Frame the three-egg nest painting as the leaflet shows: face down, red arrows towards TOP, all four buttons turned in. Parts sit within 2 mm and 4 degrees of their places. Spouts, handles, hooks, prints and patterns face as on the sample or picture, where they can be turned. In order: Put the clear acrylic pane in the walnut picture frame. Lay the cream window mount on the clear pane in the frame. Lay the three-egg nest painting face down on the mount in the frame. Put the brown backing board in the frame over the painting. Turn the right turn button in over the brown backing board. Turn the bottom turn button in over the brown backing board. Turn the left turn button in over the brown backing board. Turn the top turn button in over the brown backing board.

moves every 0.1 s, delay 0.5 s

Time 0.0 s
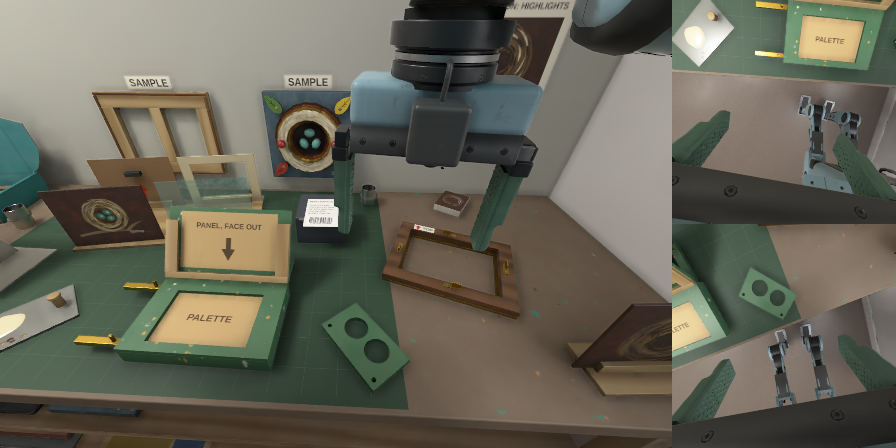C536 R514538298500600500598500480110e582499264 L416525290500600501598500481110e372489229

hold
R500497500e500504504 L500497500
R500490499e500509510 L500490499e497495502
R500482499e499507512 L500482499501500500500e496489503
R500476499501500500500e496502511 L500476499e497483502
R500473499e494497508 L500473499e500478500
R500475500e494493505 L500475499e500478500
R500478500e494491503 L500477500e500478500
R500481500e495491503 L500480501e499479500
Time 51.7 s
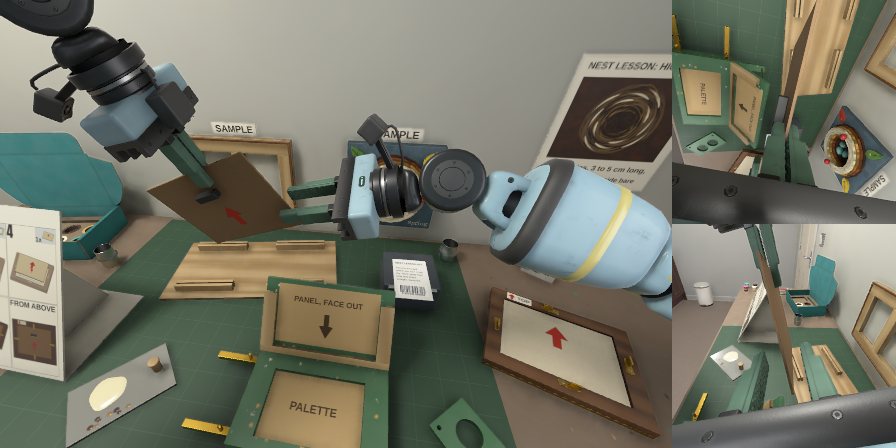C536 R478551332405526519512472595035e593549279 L454543334529592525512471595002e380499270

L500500500500500500514
hold
hold
hold
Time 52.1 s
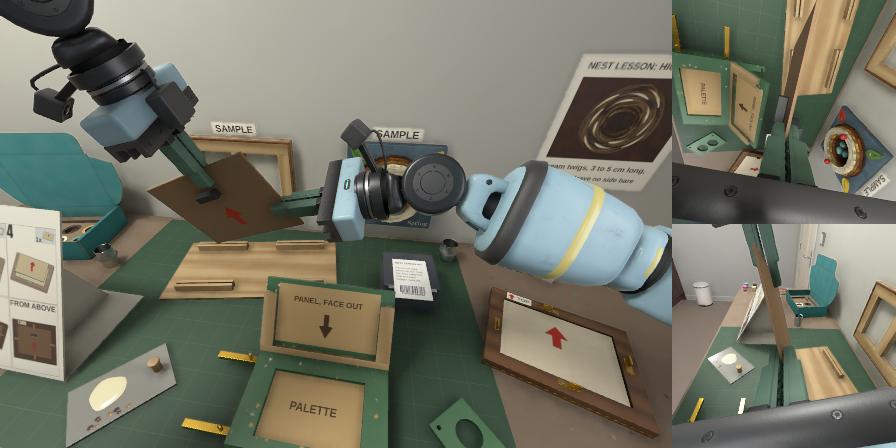C536 R474552332405526519512472595002e590549280 L454543334529592525512471595002e380499270

R501499500500501501500 L499499500500500500518
R509497499498502501500 L498493498
R520494497495505501500 L496486496
R536491496490509501500 L493477493
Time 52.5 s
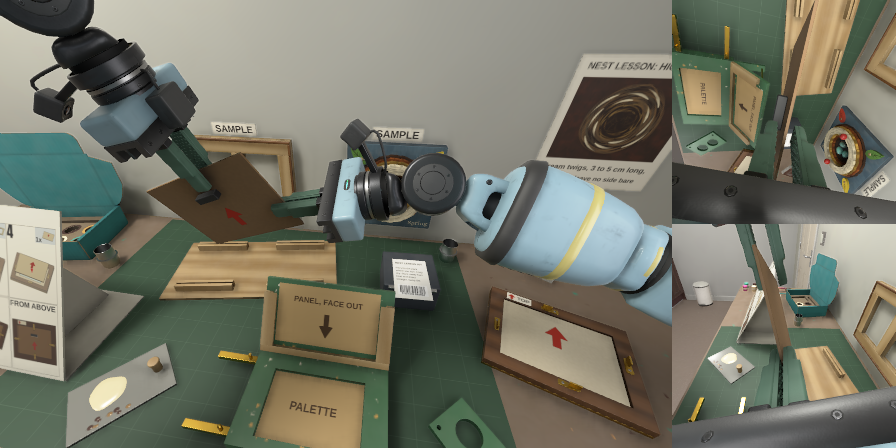C536 R474552332405526519512472595002e590549280 L454543334529592525512471595016e380499270

R549489495486513501500e540471475 L491472492
R559487494482516502500e545463466 L492474493
R563488493480517502500e543466461 L494482495
R566490494479518502500e540471457 L497491498
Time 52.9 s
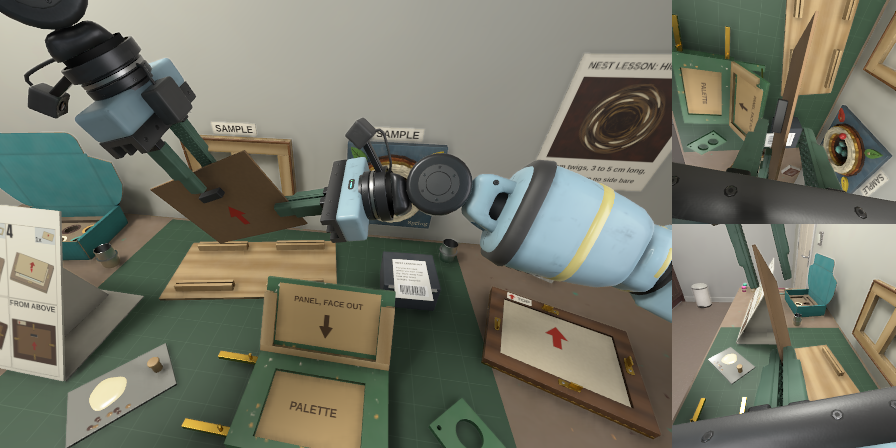C536 R477551332406526521514474596002e592548279 L453541334529592525512471595034e380499269

R565491494478519502500e534473456
R566493494478520502500e530478454 L500500500
R566495493478520502500e525483456
R567500493477520503500e521488458
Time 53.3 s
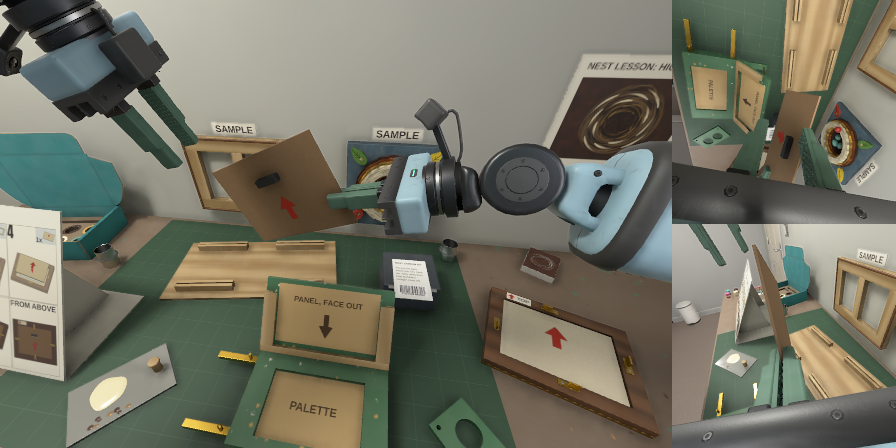C536 R499547330411531534534496594002e608536269 L450531331529592525512471595034e379497266

R567499493477520503500
R567502493477520502500
R567507492476521502500
R567511492476521502500e509500474
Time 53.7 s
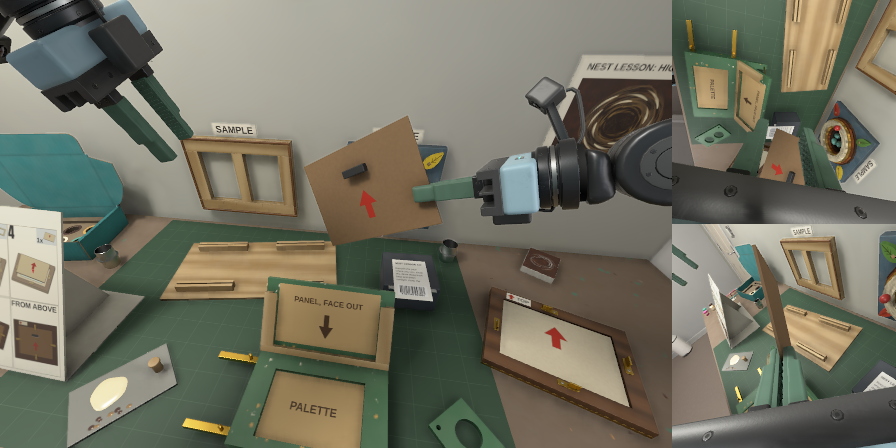C536 R527544328422542546559526577002e623525250 L449529331529592525512471595034e379496265

R566515492476521501500e507502480
R565522492476521501500e507509485
R562530491477521502500e506511489
R555540492478520502500e504509494
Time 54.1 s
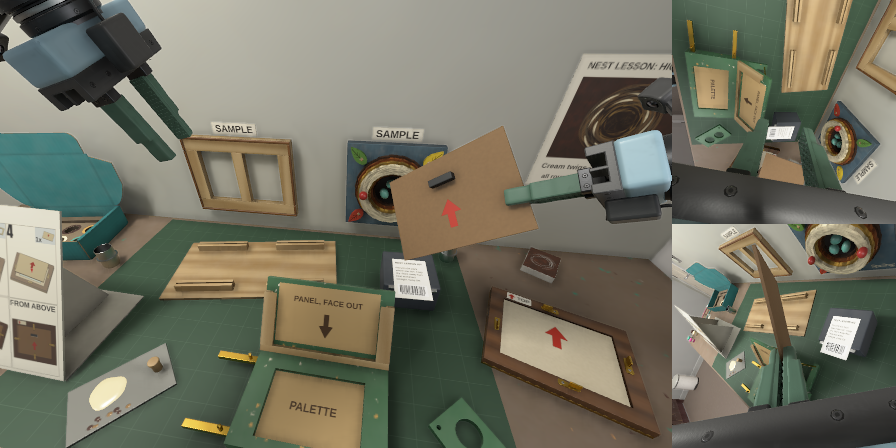C536 R552544325433554551574547548002e632522233 L449529331529592525512471595034e379496265

R547546493480518501500
R533551495484513500500
R521551496489510501500
R510540498493506500500
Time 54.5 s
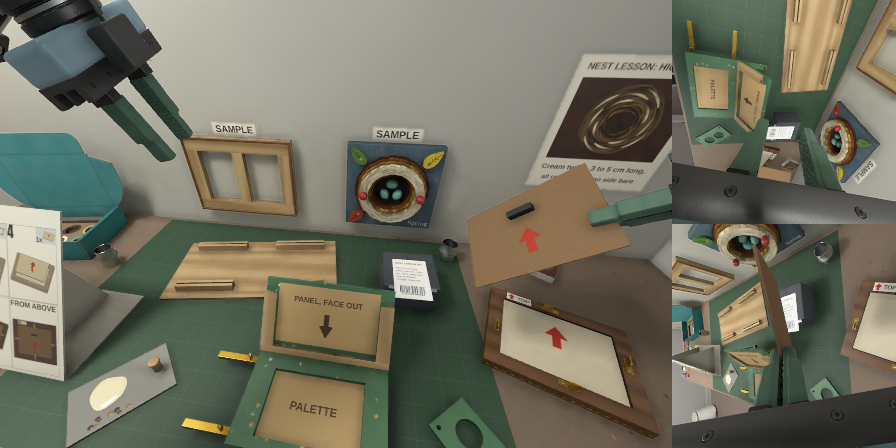C536 R584552321449572546581559498002e636524224 L449529331529592525512471595034e379496265

R505528499496503500500e500504503
R501513500
R500504500
hold
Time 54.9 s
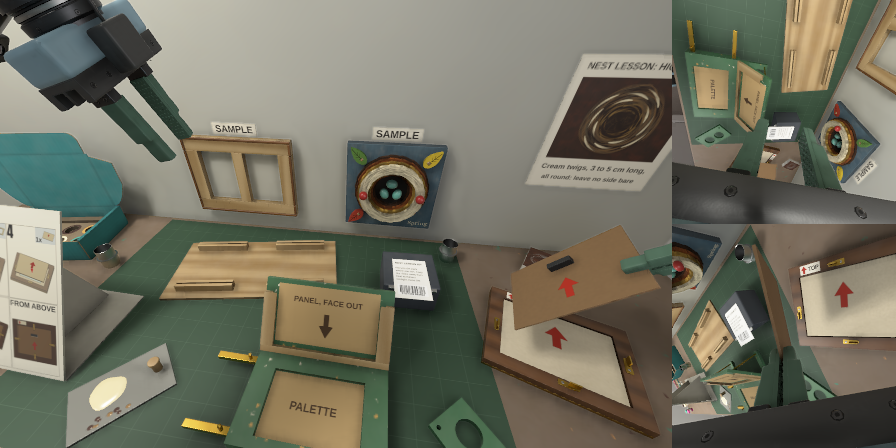C536 R601572319457583536575555464002e637528222 L449529331529592525512471595034e379496265

hold
hold
hold
hold
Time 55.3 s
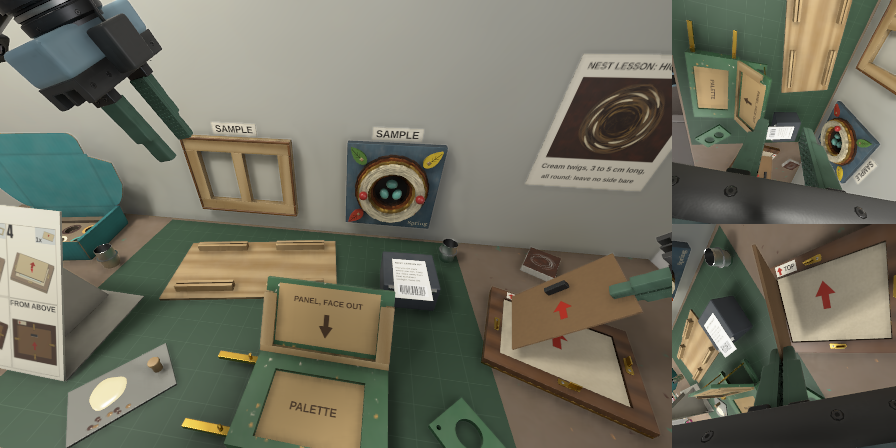C536 R603582318458584534573553458002e637531223 L449529331529592525512471595034e379496265

R500499500
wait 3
R499503500501501500500
R498507501
R498509501
R498508502
R498507501500501500500
R498506501
R500504501
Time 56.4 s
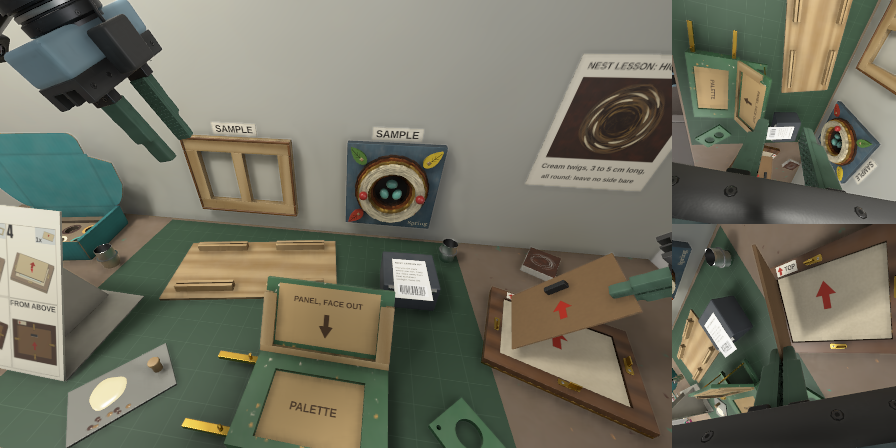C536 R603582318459584534573553458002e637531223 L449529331529593525512471595034e379496265

R500502502501500500500
R499502500502500499500
R497503497503500498500
R497503496504500498500
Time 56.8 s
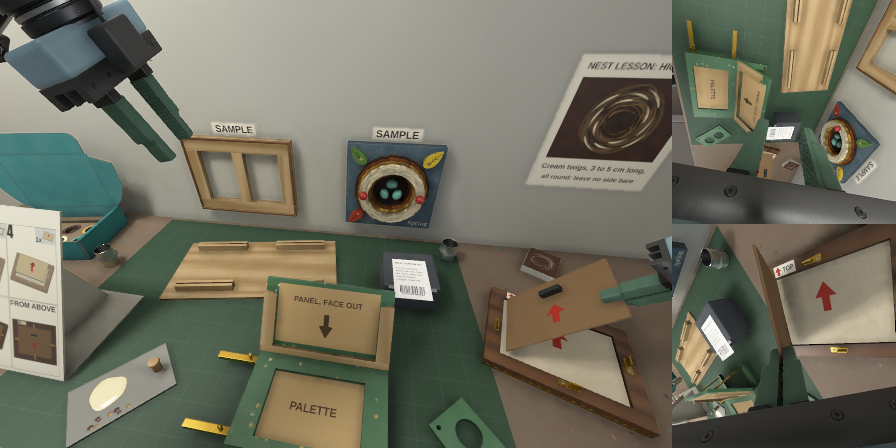C536 R602586319459584535573553457002e637532224 L449529331529593525512471595034e379496265

R496502498503500499500
R497501500
R498500501500500500530
hold
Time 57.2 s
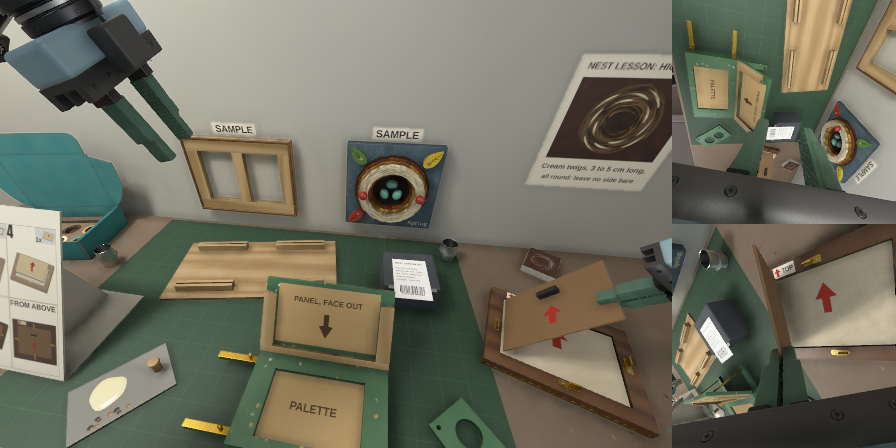C536 R602587319459584536573553457002e638533224 L449529331529592525512471595034e379496265

hold
hold
R500501499
R505504497
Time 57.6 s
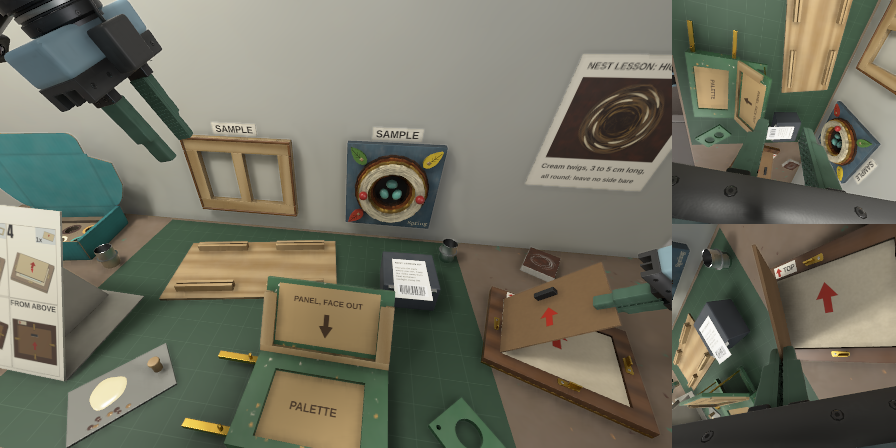C536 R601588318461583539574554460002e638533222 L449529331529592525512471595034e379497265

R510508494
R516513491
R520517489
R521521488
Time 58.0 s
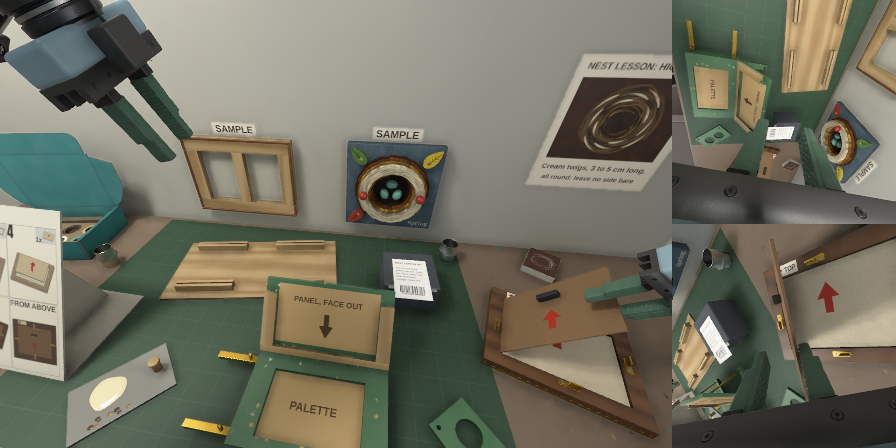C536 R600588318461583539574554459032e638533222 L449529331529592525512471595034e379497265

R520523489
R518525490
R515525491
R513526492
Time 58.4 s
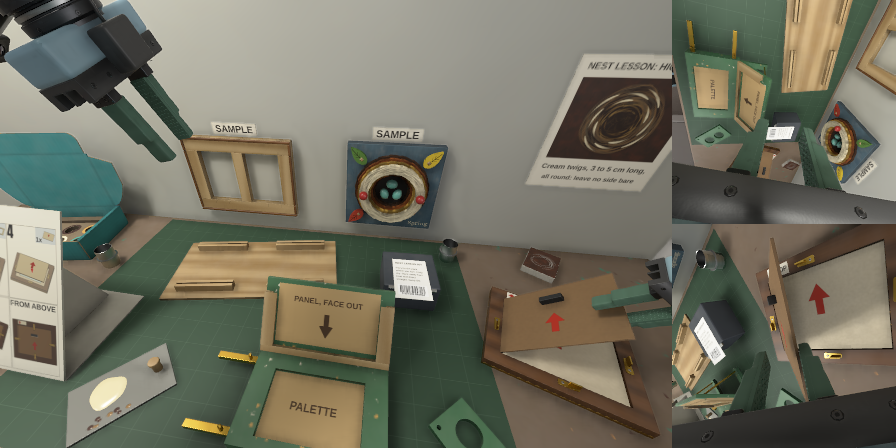C536 R604591316461583539574554460032e639536219 L449529331529592525512471595034e379496265

R510527494
R508528496
R505527497500500499500
R502521498
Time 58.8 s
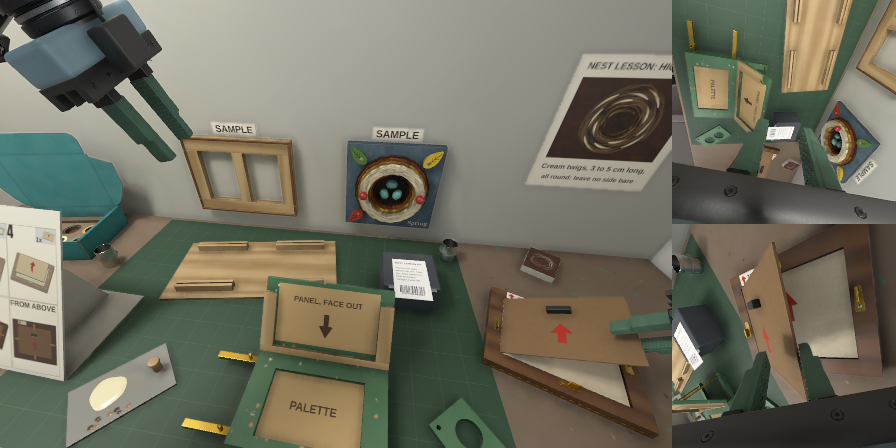C536 R613601312461583539574554460032e640540214 L449529331529592525512471595034e379497265

R501513499
R503505499
R505501498
R507498496
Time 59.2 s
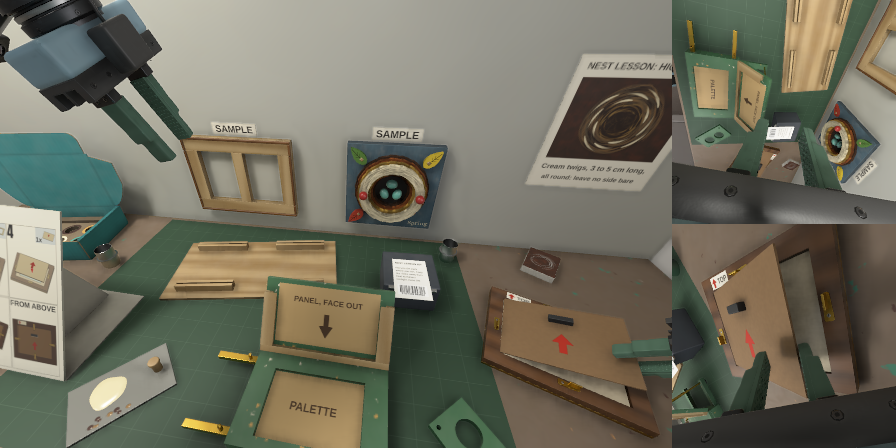C536 R618613309461583540574554460032e641544214 L449529331529592525512471595034e379497265

R507497496499500500488
R507491496499500499500
R506485497497500498500
R508485501493499493500
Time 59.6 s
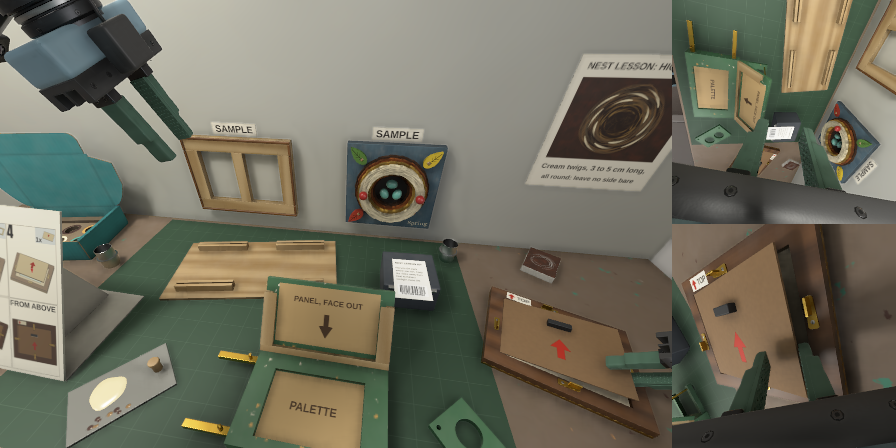C536 R619619308462583540574553460032e641545214 L449529331529592525512471595034e379496265

R510489507488499487500
R512495512485499484500
R512501514484499484500
R511506512484498484500
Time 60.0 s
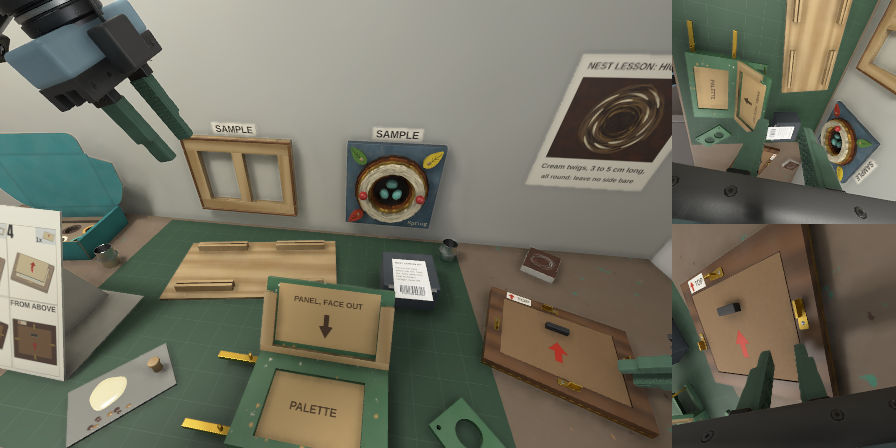C536 R621617307462584539575553459020e641545213 L449529331529592525512471595034e379496265

R509508511485498485500
R506507507489498489500
R504505503493499493500
R502503500496500496500
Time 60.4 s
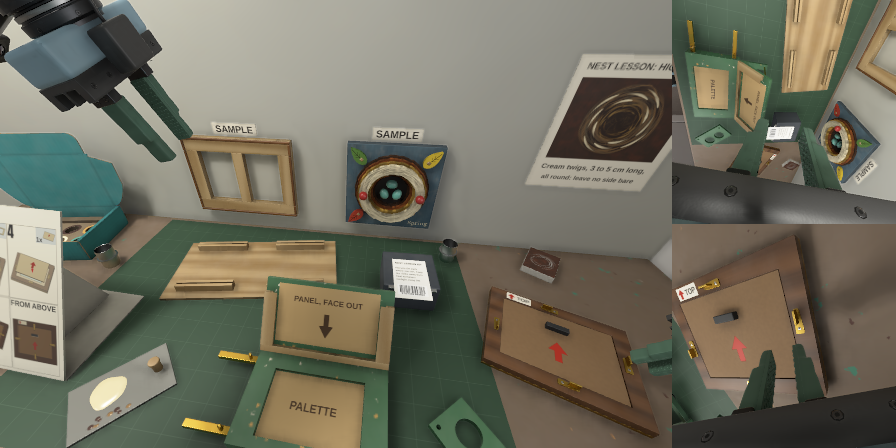C536 R626613309476594525582533454020e639541221 L449529331529592525512471595034e379496266

hold
R500501500
hold
hold
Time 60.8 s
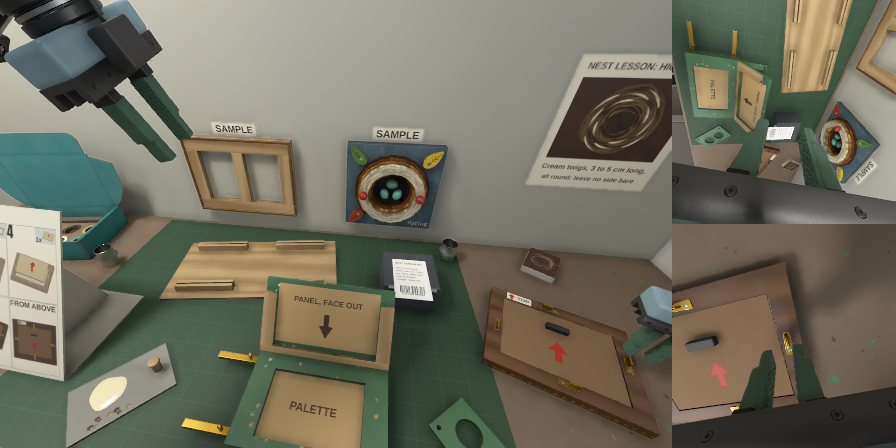C536 R629615314496600504588506452020e634538237 L449529331529593525512471595034e379496265

hold
R500505500500499500500
R500511501
R501514501
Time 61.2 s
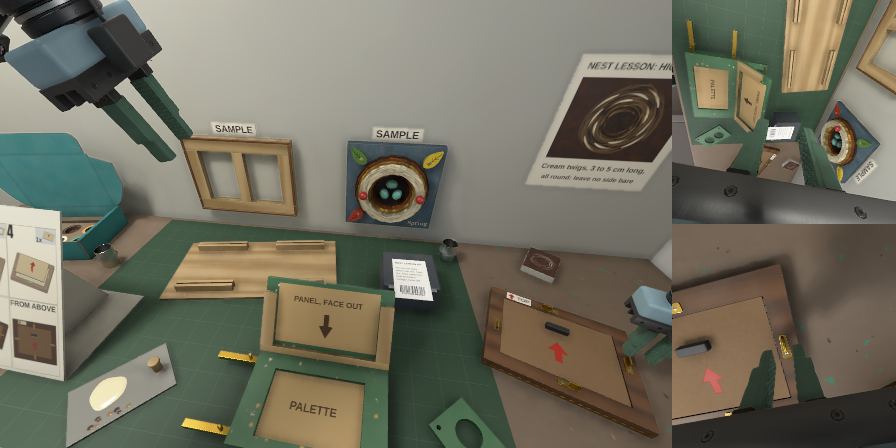C536 R630616314499600501588501452020e632538240 L449529331529592525512471595034e379496265

R501512501499500500480
R500508500
hold
hold
R500501500
